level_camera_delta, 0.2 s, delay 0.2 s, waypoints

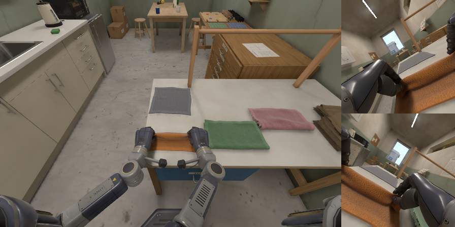R 98 570 371, -15 76 63, -1 -64 77, 3, tips 16 35 125, 22 53 126, 4 53 128, -13 47 122, -28 49 109. L -86 571 373, 15 77 62, 0 63 -78, 3, tips 14 -33 125, 17 -52 126, 3 -51 127, -12 -47 122, -28 -49 109. Base. Head 0 48. Camera 1419, 0 74 67, 100 0 0

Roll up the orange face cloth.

R500502498504501500497t502525490i497483493m501489494r500501500l500501500 L500501498505500500497t503472490i503517493m501509495r500500500l500499500 B500500500 E504502
